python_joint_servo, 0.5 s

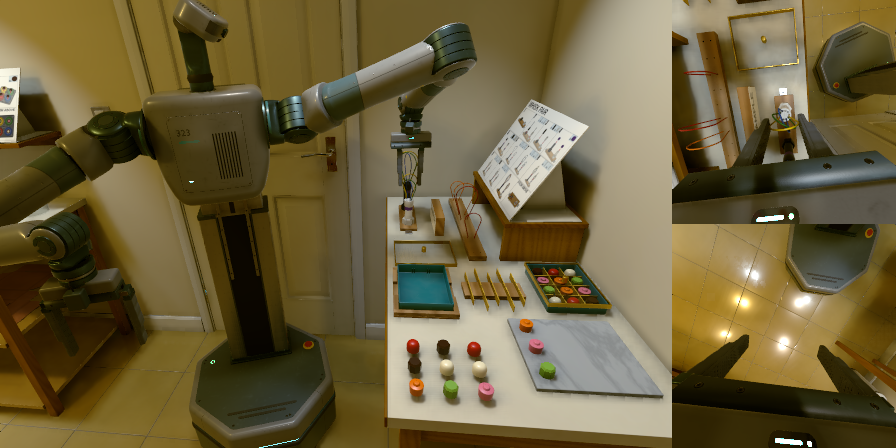R joints 61 50 -69 128 -106 100 -107, 465 -236 78, 0 0 -100, 0 100 0, 128. L joints 126 49 79 132 -98 -66 -15, -2 606 170, 8 -2 -100, -25 -97 0, 52. Torso joints 731. Base. Camera 1152 160 635, -88 14 -45, 18 98 -6
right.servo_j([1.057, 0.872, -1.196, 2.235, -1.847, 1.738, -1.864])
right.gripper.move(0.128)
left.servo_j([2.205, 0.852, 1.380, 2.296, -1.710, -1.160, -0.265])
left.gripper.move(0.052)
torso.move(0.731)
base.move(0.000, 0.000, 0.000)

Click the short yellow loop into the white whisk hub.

left.servo_j([2.204, 0.863, 1.402, 2.297, -1.689, -1.143, -0.275])
left.gripper.move(0.042)
